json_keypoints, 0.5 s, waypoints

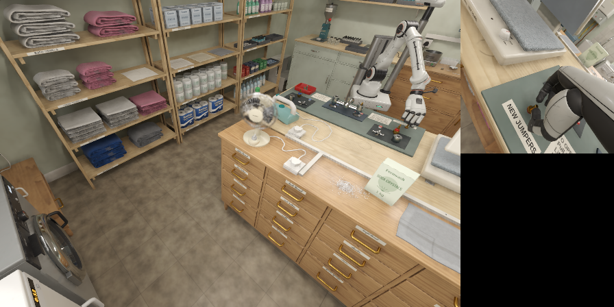R 599 206 897, 0 0 -100, 99 16 0, 5, tips 24 48 154, 25 87 156, 9 61 105, -14 57 94, -30 56 84. Base. Camera 2167 -426 1662, -69 -29 -66, -40 91 2
{"arm": {"points": [598.6, 206.1, 1016.7, 586.3, 203.9, 896.7, 610.9, 208.0, 896.7], "thumb": [24.3, 47.7, 154.4], "index": [25.0, 86.7, 156.3], "middle": [8.9, 61.2, 105.3], "ring": [-14.1, 57.4, 93.7], "little": [-30.1, 55.6, 84.4]}, "base": [0.0, 0.0, 0.000]}

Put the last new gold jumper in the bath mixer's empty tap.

{"arm": {"points": [598.4, 207.0, 1008.2, 588.6, 205.2, 888.2, 608.6, 208.5, 888.2], "thumb": [24.2, 51.9, 154.5], "index": [26.3, 79.1, 156.6], "middle": [8.8, 61.4, 105.6], "ring": [-14.2, 57.5, 93.2], "little": [-30.2, 55.7, 84.0]}, "base": [0.0, -0.1, 0.000]}
